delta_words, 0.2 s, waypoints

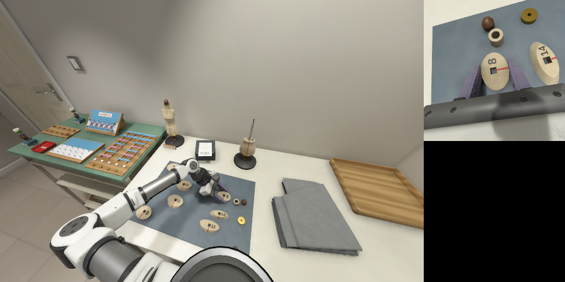R 57 629 344, 68 71 -20, -29 0 -96, 46. Base. Head 9 40. Camera 652, 0 65 76, 100 0 0

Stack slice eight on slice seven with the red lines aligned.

R close 11 B500500500
